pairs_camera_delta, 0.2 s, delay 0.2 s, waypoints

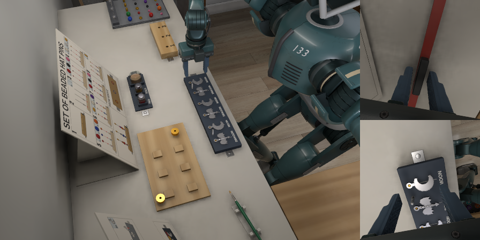R 57 -177 1128, 3 63 78, 96 -23 14, 60. L 235 477 664, 3 63 78, 96 -24 16, 24. Base. Camera 843, -3 -63 -78

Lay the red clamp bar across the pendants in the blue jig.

R: position x=+0 y=+0 z=+0 rotation rx=+0.1 ry=-0.1 rz=-0.1 | L: position x=+0 y=+0 z=+0 rotation rx=+0.1 ry=+0.3 rz=-0.2 grip=-16 | base forward=+0 left=+0 turn_left=+0.0
